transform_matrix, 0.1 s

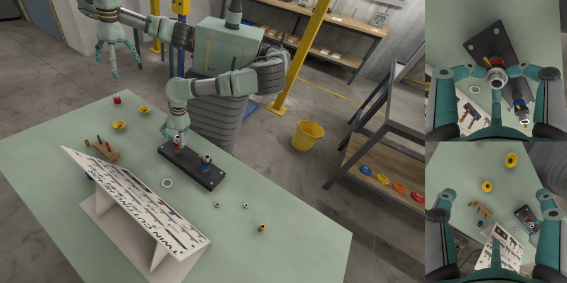R 345 -350 310, 0 0 -100, 0 100 0, 142, tips 0 -82 147, 71 41 147, -71 41 147. L 427 -69 94, 0 -1 -100, -95 32 0, 38, tips 0 27 132, 22 -13 132, -24 -13 132. Base. Camera 955 161 685, -70 -11 -71, -29 95 13
right matrix: -1.000 0.001 0.001 0.345 0.001 1.000 -0.003 -0.350 -0.001 -0.003 -1.000 0.310; gripper: 0.142; thumb: 0.000 -0.082 0.147; index: 0.071 0.041 0.147; middle: -0.071 0.041 0.147
left matrix: -0.325 -0.946 -0.004 0.427 -0.946 0.325 -0.005 -0.069 0.006 0.002 -1.000 0.094; gripper: 0.038; thumb: 0.000 0.027 0.132; index: 0.022 -0.013 0.132; middle: -0.024 -0.013 0.132
base: 0.000 0.000 0.000

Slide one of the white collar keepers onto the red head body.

right matrix: -1.000 0.001 0.001 0.345 0.001 1.000 -0.004 -0.350 -0.001 -0.004 -1.000 0.310
left matrix: -0.325 -0.946 -0.004 0.427 -0.946 0.325 -0.006 -0.068 0.007 0.002 -1.000 0.115; gripper: 0.044; thumb: 0.000 0.031 0.132; index: 0.026 -0.015 0.132; middle: -0.026 -0.014 0.132
